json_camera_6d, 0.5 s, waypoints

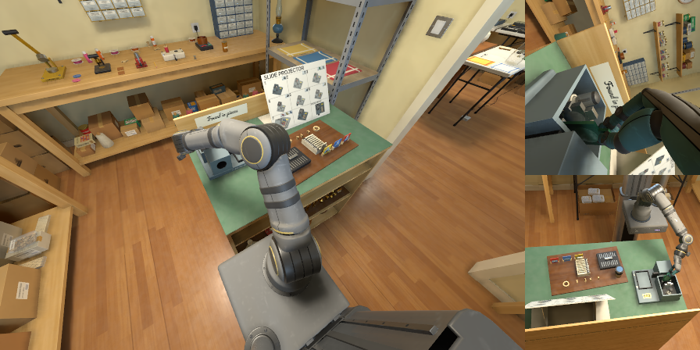R -228 -148 764, 34 23 91, -33 -88 35, 0, tips 13 32 105, 20 43 106, 5 46 105. Base. Camera 641, 0 -62 -79
{"arm": {"position": [-0.228, -0.148, 0.764], "rotation": [-0.879, 0.423, 0.220, -0.335, -0.877, 0.346], "gripper": 0.000, "thumb": [0.013, 0.032, 0.105], "index": [0.020, 0.043, 0.106], "middle": [0.005, 0.046, 0.105]}, "base": [0.000, 0.000, 0.000]}

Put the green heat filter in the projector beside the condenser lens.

{"arm": {"position": [-0.234, -0.153, 0.770], "rotation": [-0.845, 0.494, 0.205, -0.351, -0.801, 0.486], "gripper": 0.000, "thumb": [0.015, 0.040, 0.102], "index": [0.019, 0.041, 0.104], "middle": [0.005, 0.043, 0.104]}, "base": [0.000, 0.000, 0.000]}
